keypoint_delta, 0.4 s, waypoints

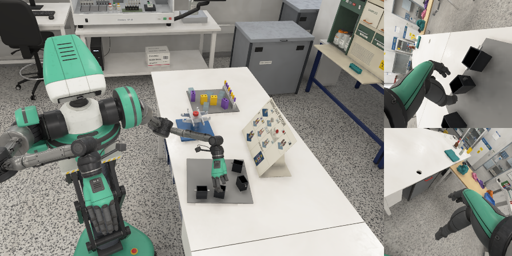R -218 791 578, 0 100 0, 48 0 -88, 96, tips 15 -12 123, 21 106 124, 4 106 125, -13 107 122, -28 104 102. L 202 1149 1032, 36 93 -9, 22 0 98, 60, tips 15 -9 124, 24 -84 126, 7 -84 125, -10 -40 66, -21 -39 59. Base. Camera 1245, 3 61 79, 100 -5 0

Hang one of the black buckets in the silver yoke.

R500500500 L499515500497500491502500509t500494500i500505500m499505500r500500500l500500500 B500500500
